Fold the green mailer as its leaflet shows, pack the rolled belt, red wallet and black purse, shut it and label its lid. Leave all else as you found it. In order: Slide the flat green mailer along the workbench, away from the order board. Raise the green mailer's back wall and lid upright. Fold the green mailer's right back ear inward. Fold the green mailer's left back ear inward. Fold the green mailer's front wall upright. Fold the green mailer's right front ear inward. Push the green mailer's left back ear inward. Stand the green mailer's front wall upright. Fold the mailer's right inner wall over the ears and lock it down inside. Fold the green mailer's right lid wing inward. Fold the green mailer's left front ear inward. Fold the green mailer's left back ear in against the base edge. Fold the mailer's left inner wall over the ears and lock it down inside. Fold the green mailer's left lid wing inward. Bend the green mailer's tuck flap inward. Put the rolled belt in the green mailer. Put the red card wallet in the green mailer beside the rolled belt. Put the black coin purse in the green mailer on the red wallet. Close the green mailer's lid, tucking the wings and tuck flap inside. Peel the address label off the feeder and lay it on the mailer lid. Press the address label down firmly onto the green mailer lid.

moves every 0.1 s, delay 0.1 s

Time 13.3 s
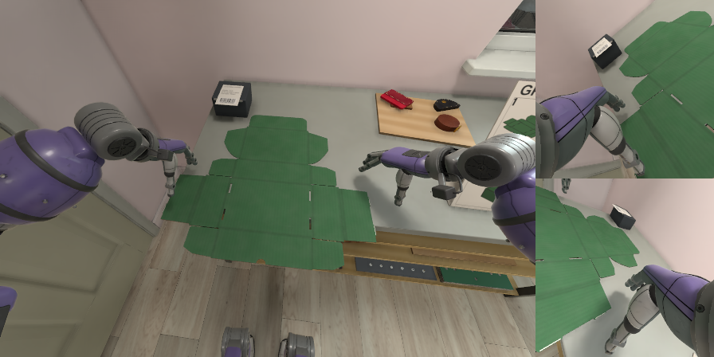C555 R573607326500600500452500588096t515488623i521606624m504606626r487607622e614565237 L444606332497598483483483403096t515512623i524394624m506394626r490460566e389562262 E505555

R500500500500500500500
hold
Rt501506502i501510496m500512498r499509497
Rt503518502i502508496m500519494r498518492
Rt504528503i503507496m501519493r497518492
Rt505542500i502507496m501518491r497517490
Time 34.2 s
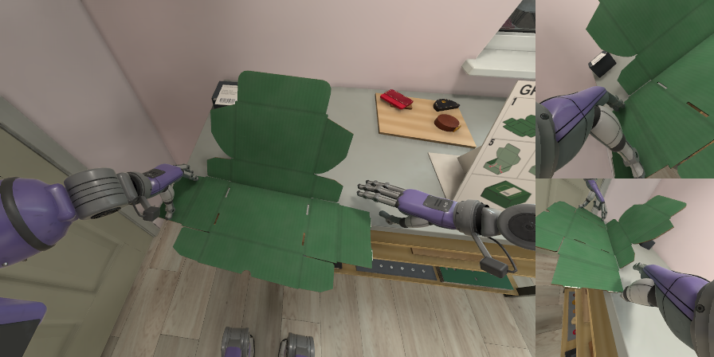C555 R573616301491599511434486574059t523574605i527644596m504653602r482645597e622547215 L442617324502600506470506405096t514518618i524394624m506393625r490460566e379549251 E505555

R459494481500511501500e483532473
R456492485500511501500
R457491490501512500500
R464492505501511500500 Lm499513502
R470492519501510501500
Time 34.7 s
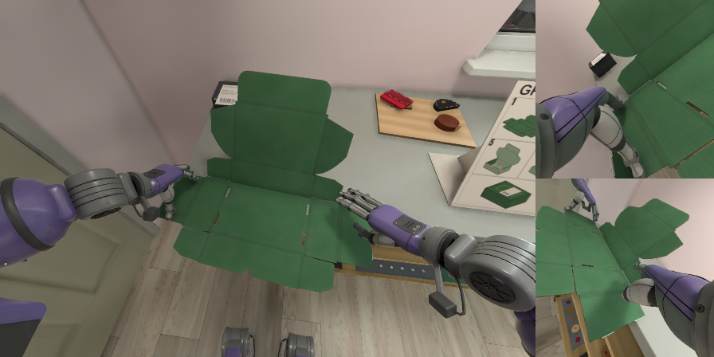C555 R552611295492599514451484586059t523574605i527644596m504653602r482645597e608569205 L442617324502600506470507405096t514518619i524394624m506393625r490460566e379549251 E505555

R474493524501508501500
R478495519501506500500
R487498510500503500500
R495500504
hold
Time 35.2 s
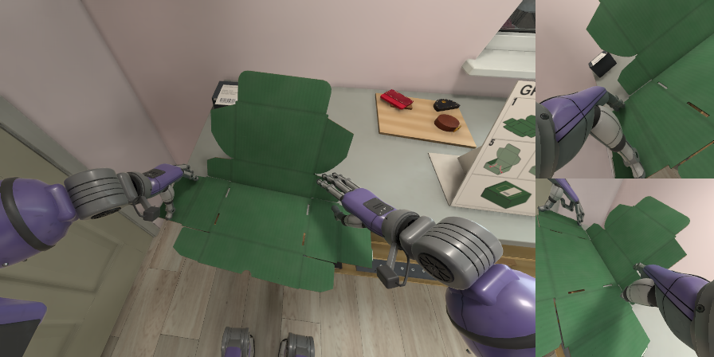C555 R543609302493598516459483590059t523574605i527644596m504653602r482645597e598583214 L442617324502600506470507405096t515519618i524394624m506393625r490460566e379549251 E505555

R500500500
Ri500499501 Lm498513503
Rt499493506i499494507m500497503r500497503
Rt497469519i499482517m501486513r501476517
Rt495439522i498473522m502471520r504425518
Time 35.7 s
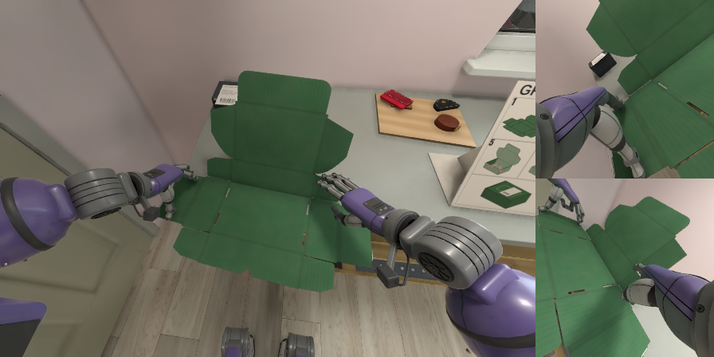C555 R543609302493598516459483590062t522566612i526637604m504649606r482639603e598583214 L442617324502600506470507405096t515519618i524394624m506393625r490460566e379549251 E505555

Rt495432514i498473519m502460519r507402482
Rt496445502r507425454
Rt493465495i499487506m500481504r504467455 Lm499514502
Rt497482496
Rm500497500r500499493
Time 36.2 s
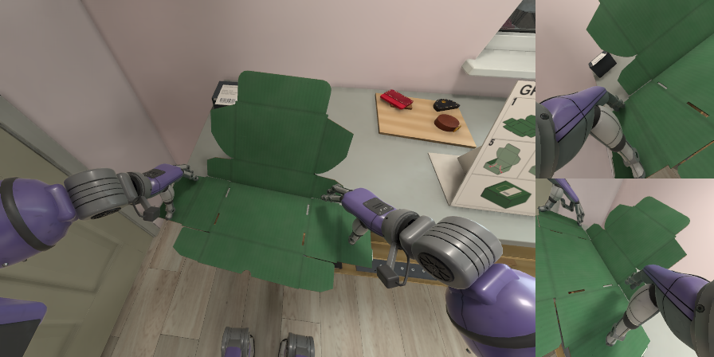C555 R543609302493598516459483590096t514491624i524607624m506607625r490540571e598583214 L442617324502600506470507405096t515519618i524394624m506393625r490460566e379549250 E505555

Rr500500495
R500498501e500497500 L498512496e503505501
R500493501e502492500 Le504504500
R500489502501500500500e503486501 Le505502499
R499486502e503482501 L498513495e507501499
